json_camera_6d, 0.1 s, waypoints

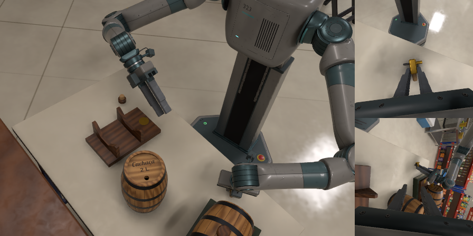R -48 -25 1163, 51 85 11, 48 -18 -86, 44. L 197 251 1207, 2 33 94, 96 26 -11, 21. Base. Camera 1101, 8 -62 -78
{"right": {"position": [-0.048, -0.025, 1.163], "rotation": [0.711, -0.496, 0.499, 0.480, -0.176, -0.859], "gripper": 0.044}, "left": {"position": [0.197, 0.251, 1.207], "rotation": [0.282, -0.909, 0.308, 0.959, 0.259, -0.112], "gripper": 0.021}, "base": [0.000, 0.000, 0.000]}

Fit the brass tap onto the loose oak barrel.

{"right": {"position": [-0.049, -0.025, 1.162], "rotation": [0.713, -0.494, 0.497, 0.477, -0.178, -0.861], "gripper": 0.044}, "left": {"position": [0.193, 0.245, 1.199], "rotation": [0.274, -0.909, 0.313, 0.962, 0.257, -0.095], "gripper": 0.000}, "base": [0.000, 0.000, 0.000]}
